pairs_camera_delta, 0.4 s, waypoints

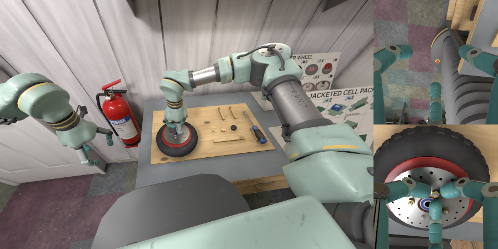R -44 18 620, 0 65 76, 98 17 -14, 16, tips 0 -16 132, 14 8 132, -14 8 132. L -315 92 460, 0 64 76, 70 -54 46, 70, tips 0 43 147, 37 -21 147, -37 -21 147. Base. Head -13 49. Camera 559, 0 -65 -76

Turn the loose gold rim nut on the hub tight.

R: position x=+0 y=+0 z=+0 rotation rx=+0.0 ry=-42.1 rz=-49.5 grip=+1 thumb thumb_x=+0 thumb_y=+0 thumb_z=+0 index index_x=+0 index_y=+0 index_z=+0 middle middle_x=-1 middle_y=+0 middle_z=+0 | L: position x=+0 y=+0 z=+0 grip=+1 index index_x=+0 index_y=+0 index_z=+0 middle middle_x=+0 middle_y=+0 middle_z=+0 | base forward=+0 left=+0 turn_left=+0.0
